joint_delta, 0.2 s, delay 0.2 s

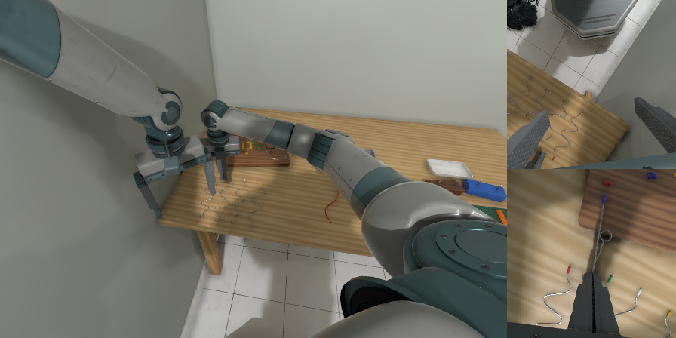R joints 61 33 -62 81 64 -96 -115, 685 -258 22, 0 0 -100, -42 -91 0, 1. L joints 133 -14 -141 100 149 -39 62, 515 -85 181, 0 0 -100, 0 100 0, 128. Torso joints 732. Camera 126 -45 640, 61 -37 -70, -52 -85 0

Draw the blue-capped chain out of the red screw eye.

R502503487502507509504499 L501500500500500500500500
